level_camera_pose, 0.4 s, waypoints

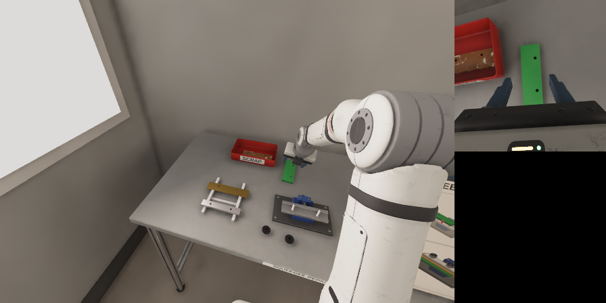R 289 512 602, 9 88 48, 93 11 -36, 66. Camera 590, 0 60 80, 100 0 0
R572628401509588548593511464066

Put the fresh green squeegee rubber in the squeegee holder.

R573641406500600500592501461066
